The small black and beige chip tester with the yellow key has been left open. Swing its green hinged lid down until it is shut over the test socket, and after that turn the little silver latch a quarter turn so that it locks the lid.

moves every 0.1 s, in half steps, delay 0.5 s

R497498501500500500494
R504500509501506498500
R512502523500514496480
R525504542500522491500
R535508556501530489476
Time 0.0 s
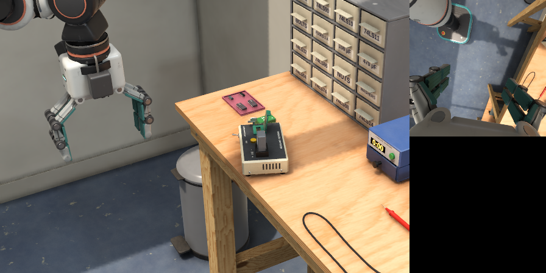C532 R450642483500600500591500542120e345528504

R541510565502534488500
R546510570502534488482
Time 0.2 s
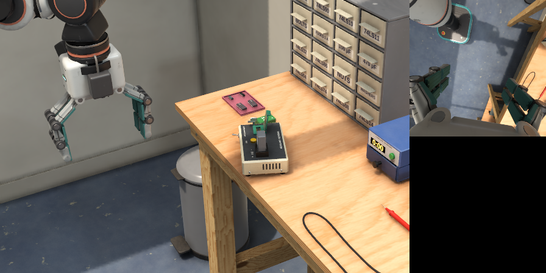C532 R450643483500600500591500541120e345528504

R543512570503532486500
R542512572505532487482
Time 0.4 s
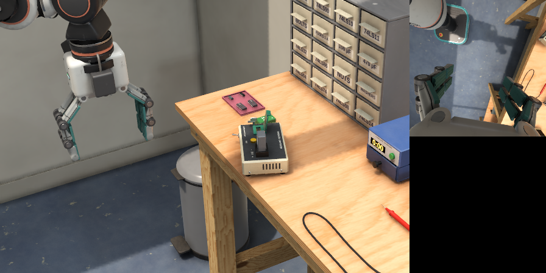C532 R453643488503600500594497533100e346528505

R540512571507534488500
R543512570508534486483
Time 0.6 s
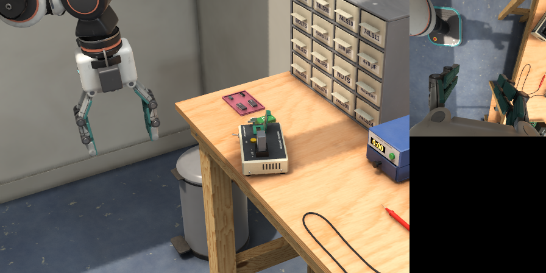C532 R458645495508600500598492520087e348528505

R543514570508534486500
R540514571510532487483
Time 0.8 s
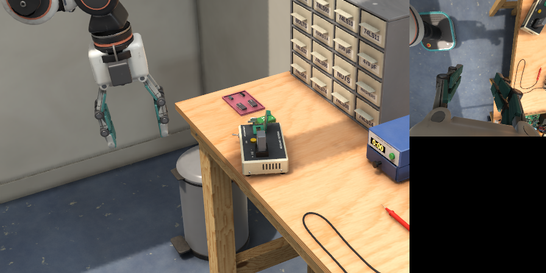C532 R463647503512599500599488507072e351529507

R540514571510532487500
R541514569510532487483
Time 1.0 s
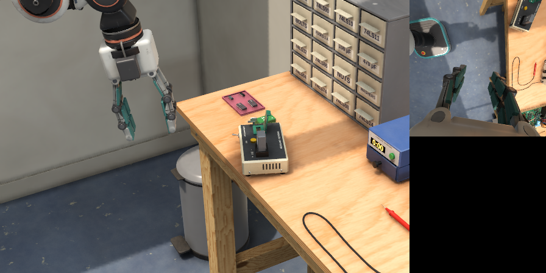C532 R468648511517599500598483494059e354529508

R541516569511532488500
R541516569511532488486
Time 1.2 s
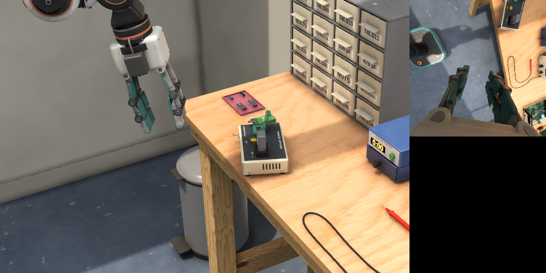C532 R472650517521598500597480484045e356530509

R541516569512532486500
R541518569512532486493
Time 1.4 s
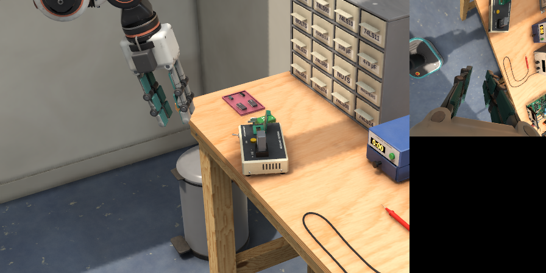C532 R478652527526597500592475468031e361532512

R541518569514532487500
R542518568516530488500
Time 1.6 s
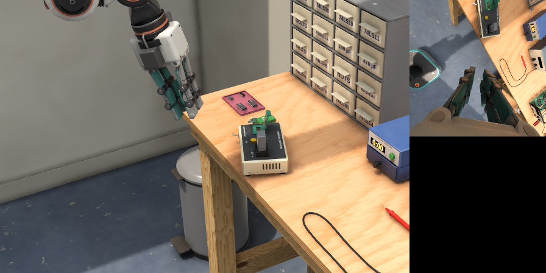C532 R482654533529596500587473459017e363532513

R540520567516530488500
R540520567516530488500
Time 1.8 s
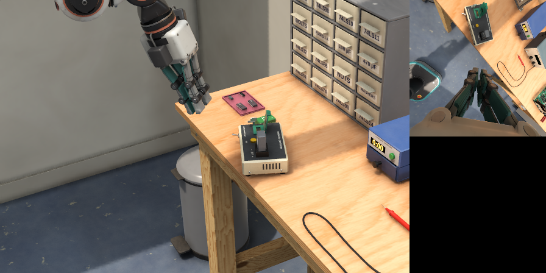C532 R488656542535594500578471445003e369535518

R542522568517530487500
R544524564517530487500
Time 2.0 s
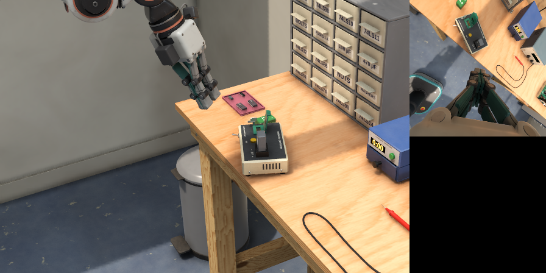C532 R491658548538592500571470437000e372536520

R544526564519530488500
R545526562519528488500
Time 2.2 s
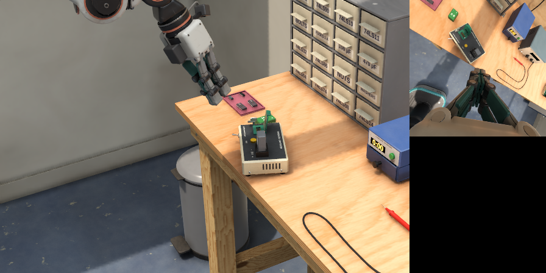C532 R497661558543590500559472425000e378540525

R547530559519528488500
R547534554520528489500
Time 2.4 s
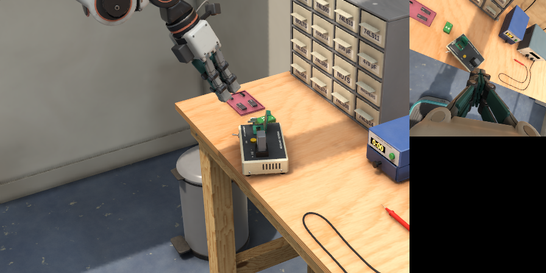C532 R501663563546589500552473419000e380542527

R544534543521528487500
R540532532521526487500
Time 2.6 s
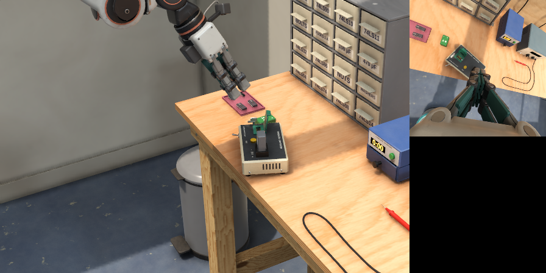C532 R506667571551586500540477412000e384546531

R529526521518522489500
R520518509514518492500
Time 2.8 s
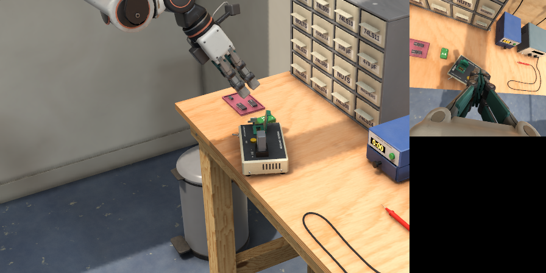C532 R513671579556583500526483405000e391553538

R511510501510510494500
R505504498
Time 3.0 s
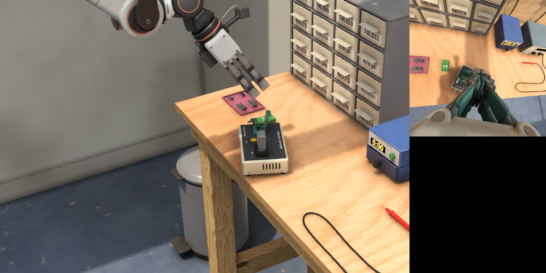C532 R518675585560580500515489402000e395558541

R502500497
hold
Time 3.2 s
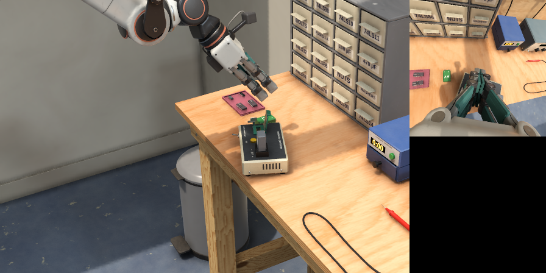C532 R522678587562578501508495400000e397560543

hold
hold
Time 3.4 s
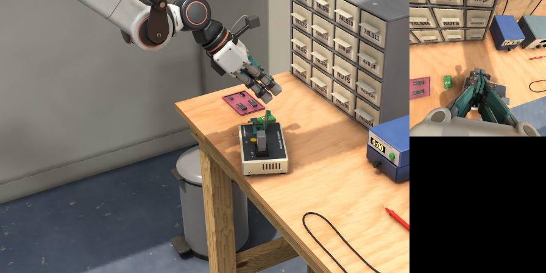C532 R524681588565576501501500400000e399564544

hold
hold
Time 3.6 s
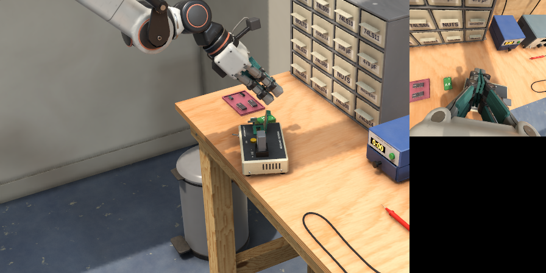C532 R524681588565576501501500400000e400564544

R497494498
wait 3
R506506497
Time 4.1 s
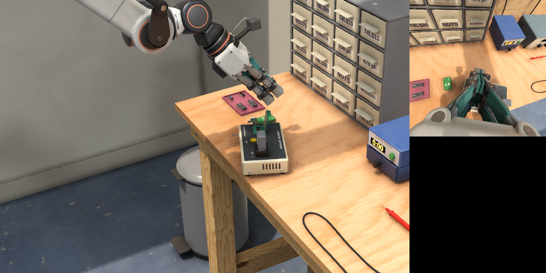C532 R524681588565576501501500400000e400564544

R515516494500502500500
R516522495
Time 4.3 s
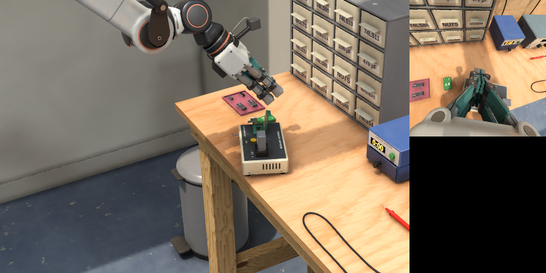C532 R524681588565576501501500400000e400564544

R515524497
R508522498
R501516498
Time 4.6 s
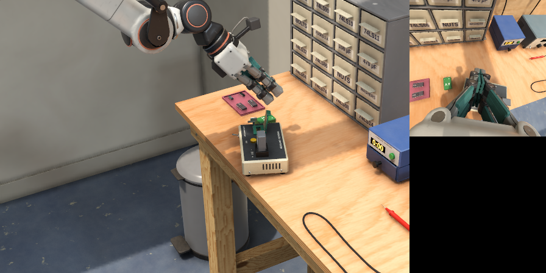C532 R524681588565576501501500400000e400565544

R490506497
R480498498
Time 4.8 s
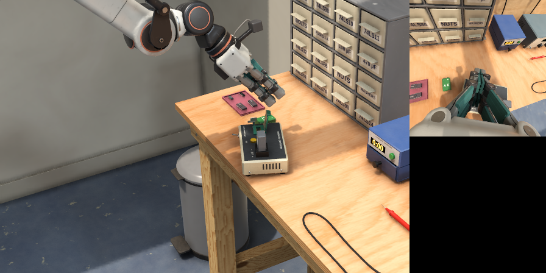C532 R526683587565576500501500400000e402567545

R473494499
R468496500
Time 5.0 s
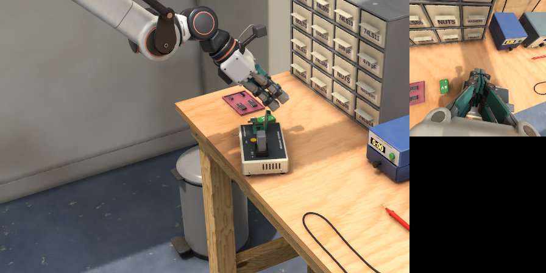C532 R527686587565576500501500400000e403569545

R464502498
R466510499
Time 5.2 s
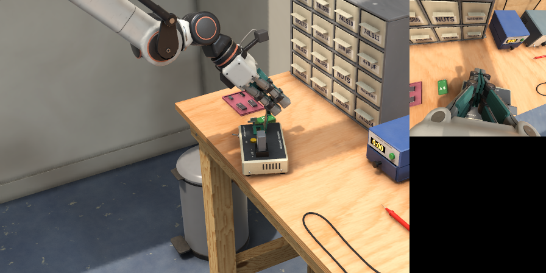C532 R528688587565576500501500400000e404570545

R471518498
R476522498
